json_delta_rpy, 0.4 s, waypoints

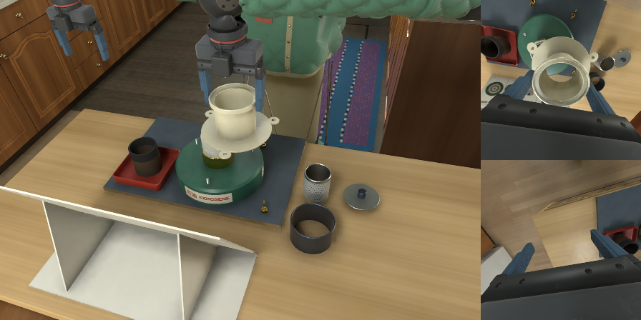R 653 -387 224, 0 0 -100, 0 100 0, 110. L 805 93 255, 0 0 -100, 0 100 0, 96. Camera 1367 336 663, -67 -29 -68, -34 94 -6

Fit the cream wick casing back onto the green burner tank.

{"right": {"position": {"x": 0.1, "y": -0.2, "z": 0.1}, "rotation": {"roll": 0.0, "pitch": -0.1, "yaw": 0.0}}, "left": {"position": {"x": -16.4, "y": -57.3, "z": -17.8}, "rotation": {"roll": -0.1, "pitch": 0.0, "yaw": 0.0}, "grip": 0.78}}
